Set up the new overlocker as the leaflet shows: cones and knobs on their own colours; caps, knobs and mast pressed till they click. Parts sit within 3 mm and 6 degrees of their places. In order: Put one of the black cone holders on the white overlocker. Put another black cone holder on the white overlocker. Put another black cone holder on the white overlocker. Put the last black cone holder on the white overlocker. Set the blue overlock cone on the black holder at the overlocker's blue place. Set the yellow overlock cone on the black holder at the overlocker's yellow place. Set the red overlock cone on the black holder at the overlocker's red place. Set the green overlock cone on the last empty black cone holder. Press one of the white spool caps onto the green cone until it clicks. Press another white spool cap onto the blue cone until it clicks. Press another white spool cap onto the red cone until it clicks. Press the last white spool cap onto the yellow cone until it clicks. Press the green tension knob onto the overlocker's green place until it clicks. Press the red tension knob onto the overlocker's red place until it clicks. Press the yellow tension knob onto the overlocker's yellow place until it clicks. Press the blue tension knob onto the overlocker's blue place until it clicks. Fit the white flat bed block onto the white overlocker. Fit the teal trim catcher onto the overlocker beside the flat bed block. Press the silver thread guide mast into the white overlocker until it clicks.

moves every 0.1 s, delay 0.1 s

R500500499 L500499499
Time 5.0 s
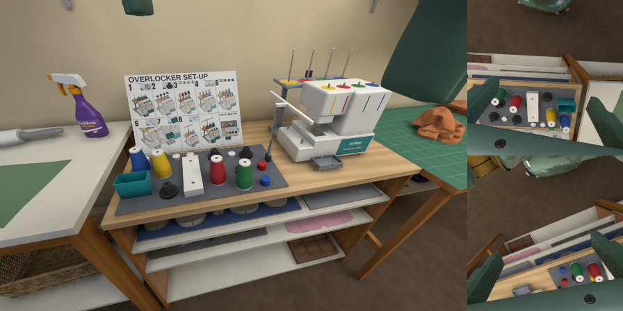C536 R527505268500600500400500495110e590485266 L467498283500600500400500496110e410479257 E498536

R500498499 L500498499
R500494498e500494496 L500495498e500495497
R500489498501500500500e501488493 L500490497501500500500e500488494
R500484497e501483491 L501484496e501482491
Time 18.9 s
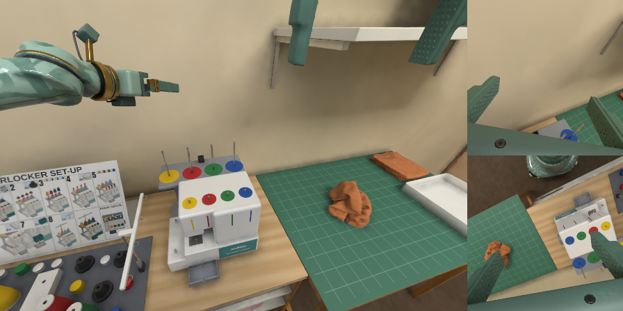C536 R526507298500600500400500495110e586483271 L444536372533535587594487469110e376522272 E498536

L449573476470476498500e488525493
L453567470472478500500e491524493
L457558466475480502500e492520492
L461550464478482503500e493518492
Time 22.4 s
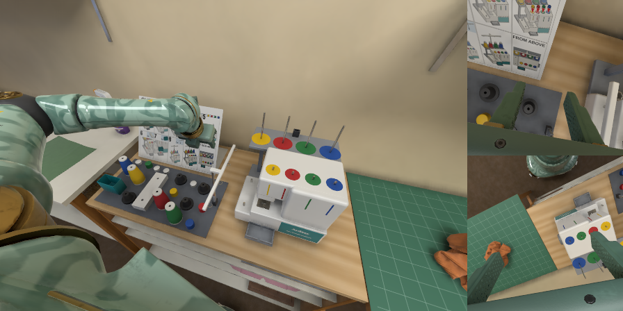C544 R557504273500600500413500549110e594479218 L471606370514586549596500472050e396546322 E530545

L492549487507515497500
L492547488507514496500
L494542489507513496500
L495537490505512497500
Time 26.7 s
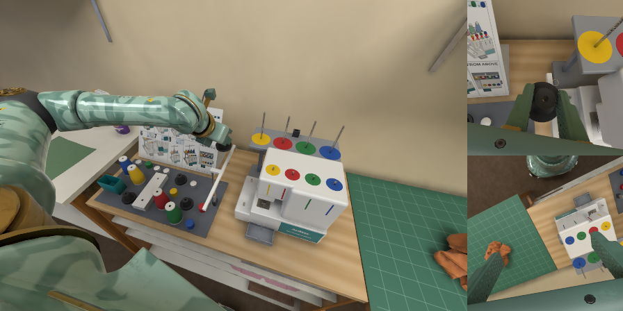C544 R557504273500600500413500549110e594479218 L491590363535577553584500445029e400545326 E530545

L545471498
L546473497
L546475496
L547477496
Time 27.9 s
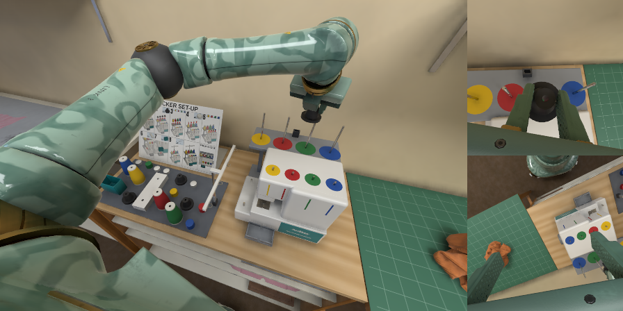C544 R558505273500600500413500549110e594480218 L555561360534577553584500445028e464530335 E530545

L542498500
L533503500
L525508501
L517513501
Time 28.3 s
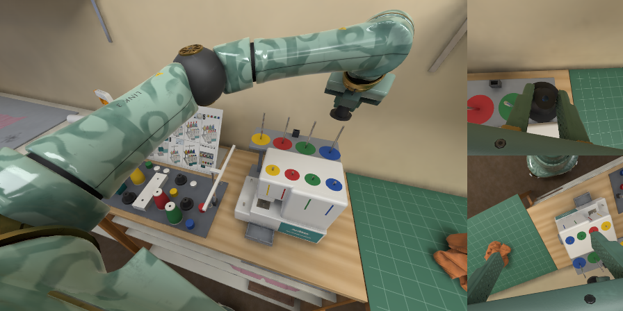C544 R558505273500600500413500549110e594480218 L573560359535577553584500445028e483530327 E530545

L510515501
L504510501
L500504500
hold
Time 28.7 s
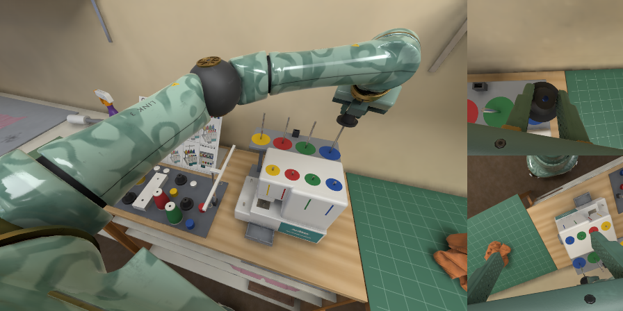C544 R558505273500600500413500549110e594480218 L579566360535577553584500445028e488533324 E530545

hold
L498504498
L496508497499500501500
L497509498
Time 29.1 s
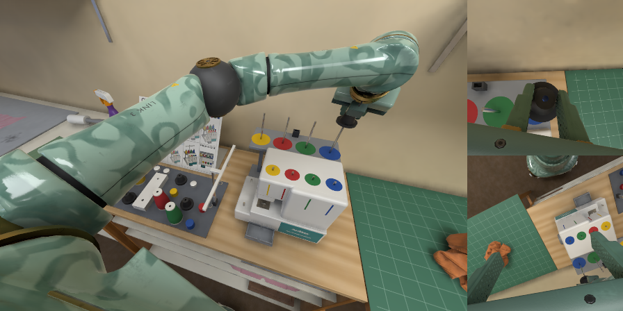C544 R558505273500600500413500549110e594480218 L579567359535577553584500445028e487533325 E530545

L499508499
L500505499
hold
hold
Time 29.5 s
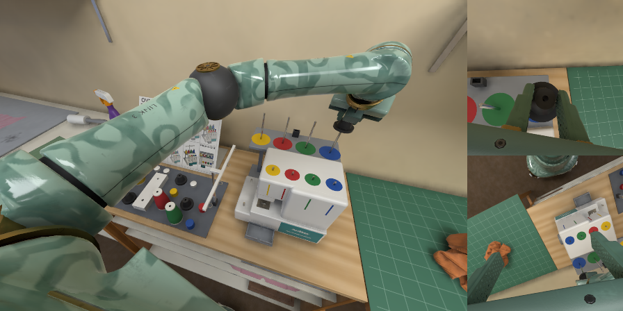C544 R558505273500600500413500549110e594480218 L578570359535578553584500445028e487535325 E530545

hold
hold
hold
L499498499
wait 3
L500514500
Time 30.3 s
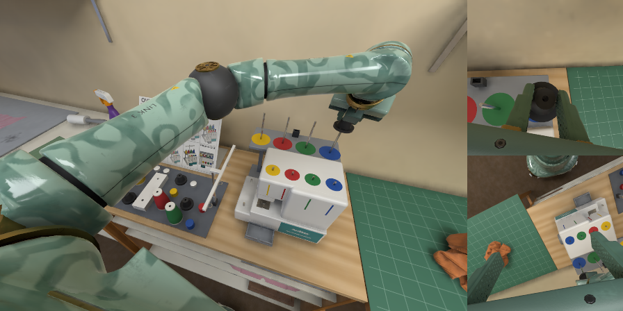C544 R558505273500600500413500549110e594480218 L578570359535578553584500445028e487535325 E530545

L500529499
L500536499
L499537499
L499535499
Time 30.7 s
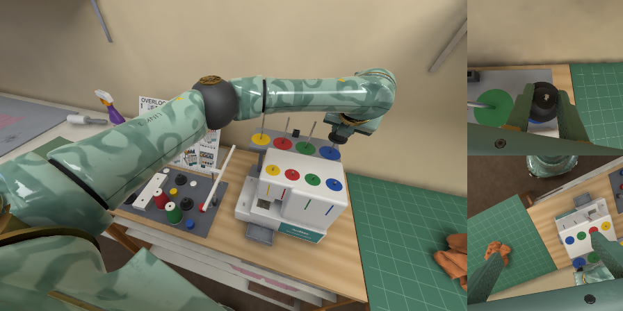C544 R558505273500600500413500549110e594480218 L578582359534578553584500445028e487541326 E530545

L499530499
L499522499
L499514499
L499507499
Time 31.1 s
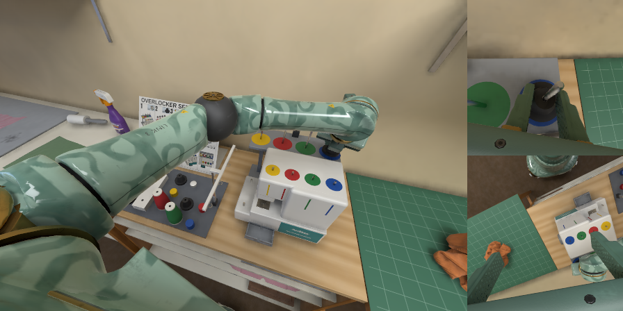C544 R558505273500600500413500549110e594480218 L578594359535578553584500445028e486548325 E530545

hold
hold
hold
L499500499500500500518
hold
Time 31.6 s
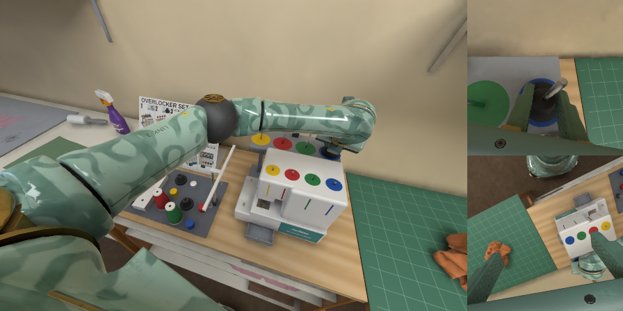C544 R558505273500600500413500549110e594480218 L578595359535577553584500445028e486549325 E530545

hold
hold
L497492497500499500500e498492503
L492479493500498500500
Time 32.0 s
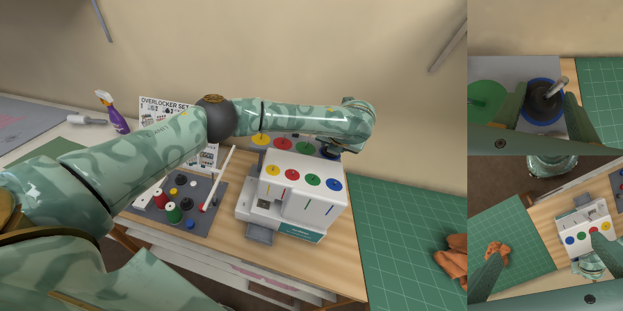C544 R558504273500600500413500549110e594480218 L578595358535577553584500445046e486549325 E530545

L480471491499495500500
L465472492499491500500
L453480494499489501500
L447492498499490501500
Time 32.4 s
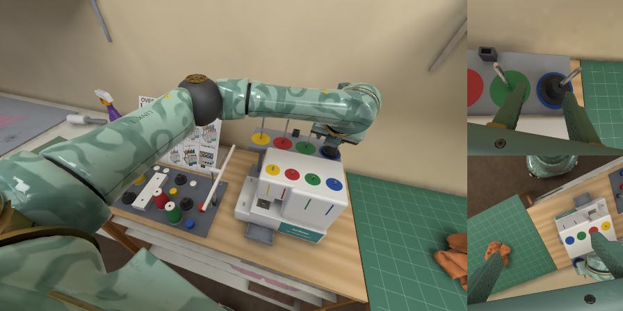C544 R557504273500600500413500549110e594479218 L566584355530578556589499454046e479541330 E530545

L445501501499490501500
L445506504499490501500
L446509505499491501500
L446512506499491501500
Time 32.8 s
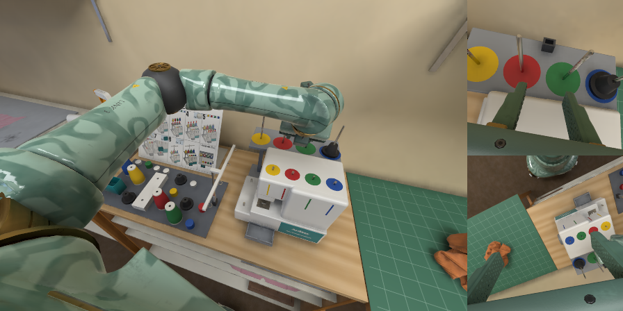C544 R557504273500600500413500549110e594479218 L543584356522578559594499467046e462539336 E530545

L445513507499490501500
L446514508498489501500
L446514508498489501500
L446514508499489501500
